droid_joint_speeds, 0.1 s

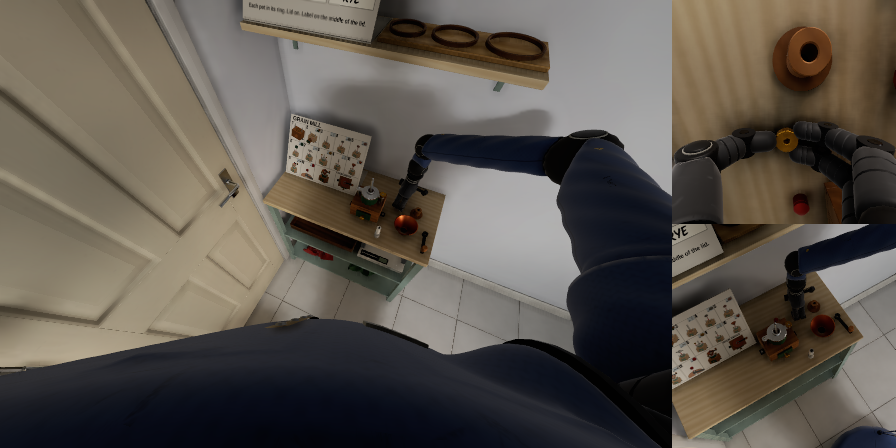R joints 75 28 -111 70 -58 -4 -16, 844 -237 2, 1 1 -100, -86 51 0, 15, tips 0 -19 157, 15 20 159, -15 17 159. Torso joints 930. Base. Camera 127 3 930, 51 7 -86, 13 -99 0

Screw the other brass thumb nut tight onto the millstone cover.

[0.05, 0.04, 0.02, 0.09, -0.05, -0.01, 0.04, 1.00, 0.000, -0.009, 0.005, 0.000, 0.007, 0.009, 0.000, 0.000, 0.000, 0.001, 0.000, 0.000, 0.00]
